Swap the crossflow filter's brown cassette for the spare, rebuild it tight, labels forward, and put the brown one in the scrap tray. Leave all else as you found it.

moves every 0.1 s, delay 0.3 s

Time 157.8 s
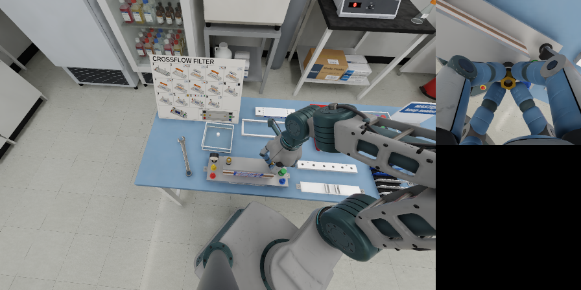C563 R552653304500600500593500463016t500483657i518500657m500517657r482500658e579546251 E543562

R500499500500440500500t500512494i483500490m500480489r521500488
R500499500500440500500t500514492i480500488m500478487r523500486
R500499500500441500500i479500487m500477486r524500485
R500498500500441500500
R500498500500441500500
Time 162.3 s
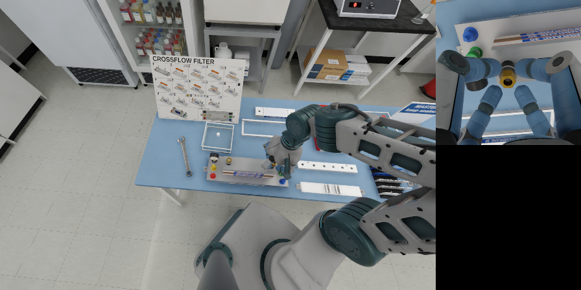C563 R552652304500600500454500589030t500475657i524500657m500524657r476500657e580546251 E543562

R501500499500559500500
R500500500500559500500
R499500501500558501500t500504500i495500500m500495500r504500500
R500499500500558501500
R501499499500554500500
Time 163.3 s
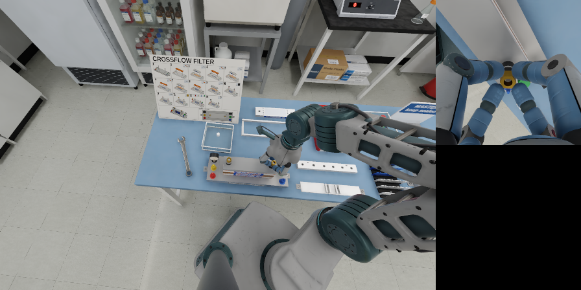C563 R552652304500600500599500513019t500481657i518500657m500518657r480500657e580546251 E543562

R500499500500454500500t500515492i476500486m500476486r523500486
R500499500500444500500i477500486m500477486r523500486
R500498500500442500500t500514492i476500485m500477485r523500486
R500498499500441500500
R500498499500441500500
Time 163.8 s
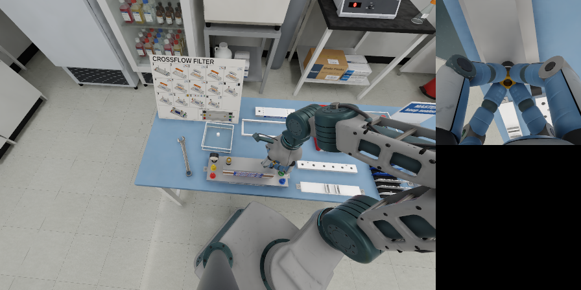C563 R552652304500600500584500554012t500484656i515500656m500515656r483500656e580546251 E543562

R501498499500442499500
R501498500500442499500
R501497500500442500500
R501497500500442500500
R501497500501442500500
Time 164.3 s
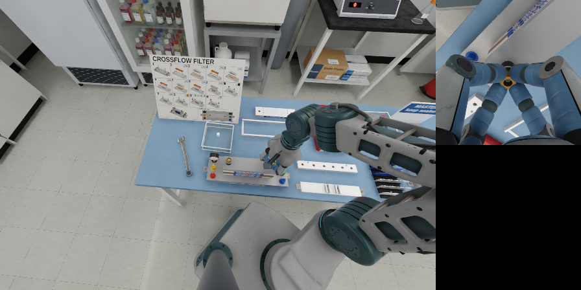C563 R552652304500600500493500600012t500484655i515500656m500515656r484500656e580546251 E543562

R501497500501442500500
R501497500500441499500
R501497500500441499500
R501497500500442500500
R501497501501442500500
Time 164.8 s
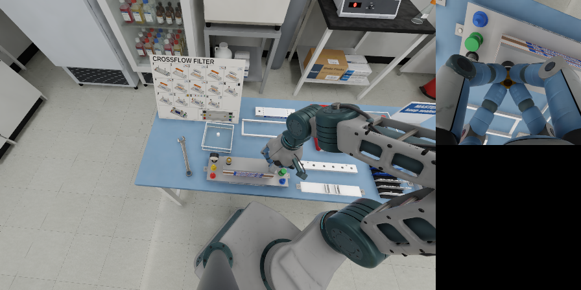C563 R552652304499600500409499542012t500484655i515500656m500515656r484500656e580546251 E543562

R501496501501442500500
R501496501501442500500
R500496501501442500500
R500496501501441500500
R500497500501441500500
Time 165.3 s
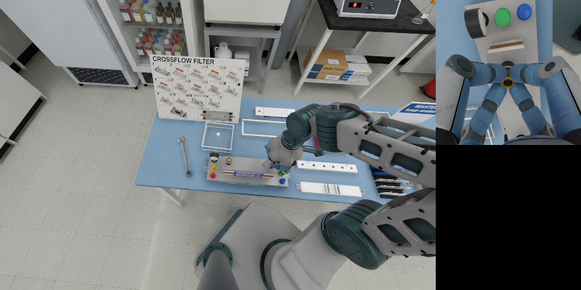C563 R553652304500600500420499440012t500484655i515500656m500515656r484500656e580546251 E543562

R500500500500445499500
R500500500500465499500
R499500500500487500500
hold
hold
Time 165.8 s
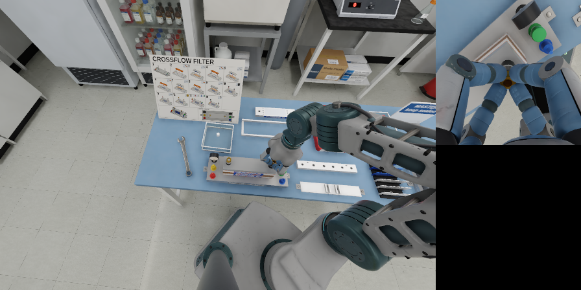C563 R552651304500600500509500400012t500484655i515500656m500515656r484500656e581546250 E543562

R499492500500504500500
R496485500500509500500
R490488501500523500500
R483495502500537500500
R478499502500546500500
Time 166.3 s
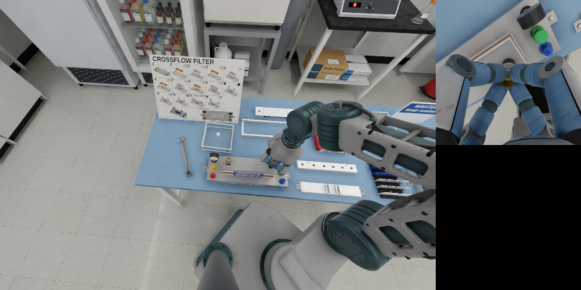C563 R552649304500600500510500401012t500484655i515500656m500515656r484500656e581546250 E543562

R478501501500548500500
R481506501500543500500
R485511502500535501500
R491519501500521501500
R498524500
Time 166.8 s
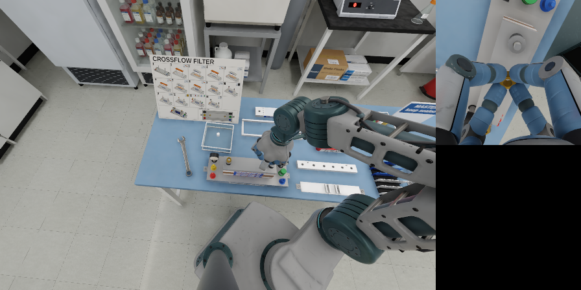C563 R542647305500600501442501418012t500484655i515500656m500515656r484500656e578546252 E543562

R500520500
R500513500500500500500t500510495i481500489m500482490r517500491
R500506499t500503498i493500497m500494497r506500497
Rt500499500i501500500m500501500r499500500
Rt500497500i503500500m500503500r497500500
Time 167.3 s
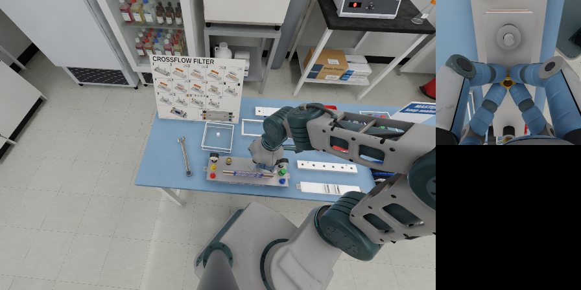C563 R539657305500600500424500436012t500484655i515500656m500515656r484500656e573547259 E543562

Rt500495500i505500500m500505500r495500500
Rt500489501i512500500m500512500r490500500
hold
Rr494500501
Rt500498501m500503501r497500501
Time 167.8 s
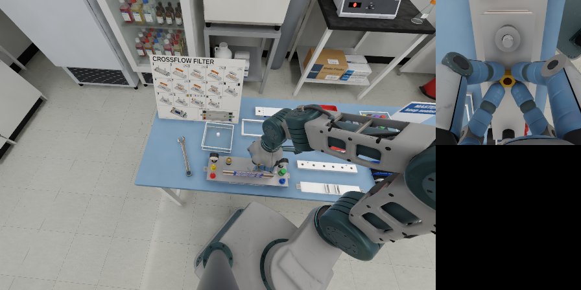C563 R539658305500600500423500436021t500479656i519500657m500519657r479500656e573547259 E543562

hold
hold
R500487500
R499474500500502500500
R497466500500511500500
R494467501499523500500m500499500
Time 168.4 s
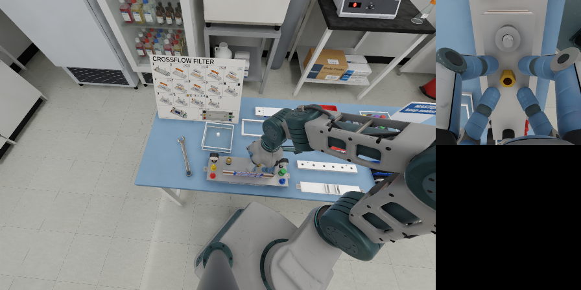C563 R539657305500600500423500436039t500471657i529500657m500529658r472500657e573547259 E543562

R490478501499538500500t500505498i494500498m500492497r507500497
R488491501499550500500t500502500i498500501m500499500r501500500
R486498501500555500500t500505498i492500497m500491496r509500497
R486500502500555500500t500498501i502500501m500502501r498500501
R486500501500555500500t500498501i502500501m500503501
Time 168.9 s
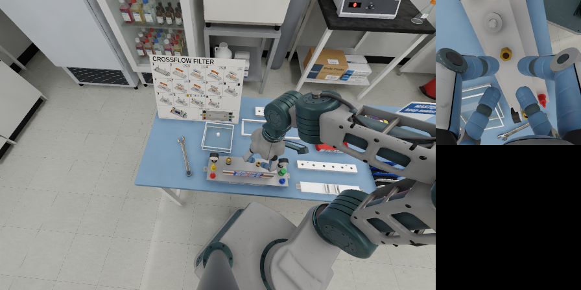C563 R536643305500600500404500473033t500473657i527500656m500525657r474500656e576546254 E543562

R486500501500555501500
R486500501500556501500
R487500501500556501500
R487500501500555500500e495503507
R487500501500555500500
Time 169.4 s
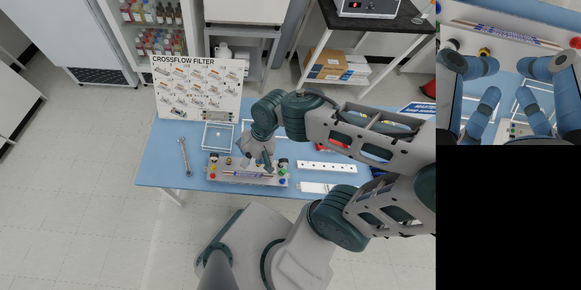C563 R529643306500600501426500567036t500472657i527500657m500527657r474500657e573546257 E543562

R488500500500556501500
R485500502500555501500
R485500502500555501500
R487500501500555501500
R487500500500555501500
